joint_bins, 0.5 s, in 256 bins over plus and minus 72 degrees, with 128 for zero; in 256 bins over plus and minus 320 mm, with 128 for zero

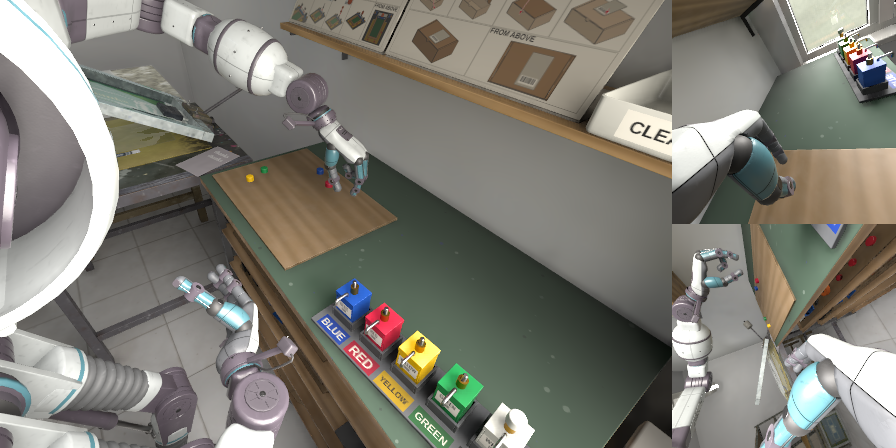R joints -6 44 -32 128 120 -39 37, 224 24 905, -29 82 50, 51 57 -64, 119, tips 21 -14 152, 30 130 154, 6 130 154. L joints 107 57 -111 111 82 -31 -3, 639 160 887, 0 -3 -100, -54 84 -2, 12, tips 22 -35 153, 23 -81 155, 8 -55 93. Torso joints 495. Base. Camera 171 -463 1395, 45 63 -63, 83 -56 3

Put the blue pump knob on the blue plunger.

128 128 128 128 128 128 128 255 128 128 128 128 128 128 128 128 128 125 141 131 110 160 126 88 25 128 128 128 128 128 128 128 128 128 127 128 128 128
